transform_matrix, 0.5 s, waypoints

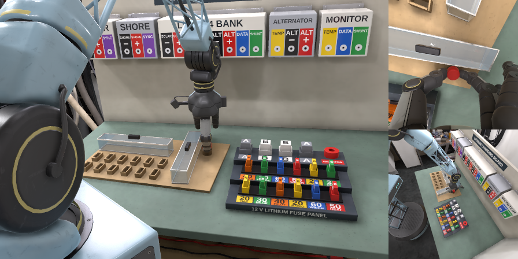R 675 277 51, 2 2 -100, 74 67 3, 22, tips 0 -24 175, 30 114 166, 0 21 177, -30 114 166. Camera -12 -388 527, 63 66 -41, 70 -71 -6
matrix: -0.673 0.739 0.020 0.675 0.739 0.673 0.024 0.277 0.005 0.031 -1.000 0.051; gripper: 0.022; thumb: 0.000 -0.024 0.175; index: 0.030 0.114 0.166; middle: 0.000 0.021 0.177; ring: -0.030 0.114 0.166

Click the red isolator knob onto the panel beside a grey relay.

matrix: -0.673 0.739 0.020 0.676 0.739 0.673 0.024 0.276 0.005 0.031 -1.000 0.075; gripper: 0.007; thumb: 0.000 0.012 0.156; index: 0.030 0.098 0.175; middle: 0.000 -0.030 0.144; ring: -0.030 0.100 0.174
